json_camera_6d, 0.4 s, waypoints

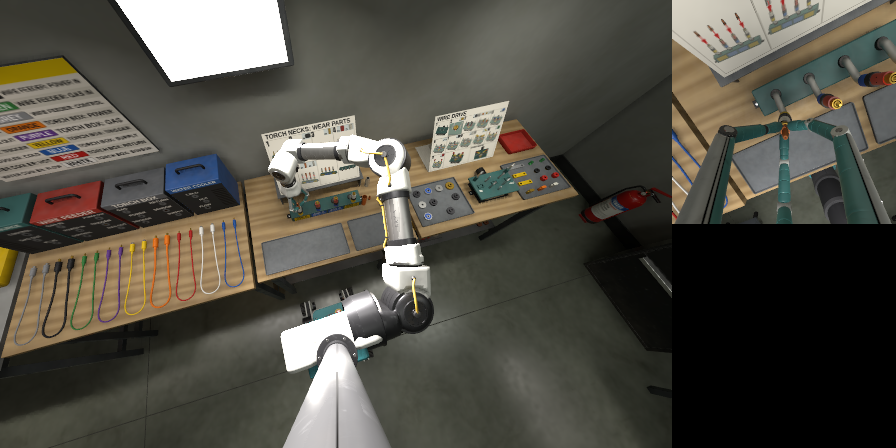R -175 -85 1027, 1 37 93, 77 59 -24, 8, tips 0 -9 199, 10 6 199, -9 6 199. Base. Camera 1081, 0 -40 -92
{"arm": {"position": [-0.175, -0.085, 1.027], "rotation": [0.641, -0.718, 0.273, 0.768, 0.593, -0.243], "gripper": 0.008, "thumb": [0.000, -0.009, 0.199], "index": [0.010, 0.006, 0.199], "middle": [-0.009, 0.006, 0.199]}, "base": [0.000, 0.000, 0.000]}

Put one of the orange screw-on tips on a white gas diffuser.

{"arm": {"position": [-0.174, -0.085, 1.030], "rotation": [0.991, 0.103, -0.086, -0.129, 0.915, -0.383], "gripper": 0.000, "thumb": [0.000, 0.001, 0.195], "index": [-0.004, -0.001, 0.193], "middle": [0.004, -0.004, 0.193]}, "base": [0.000, 0.000, 0.000]}
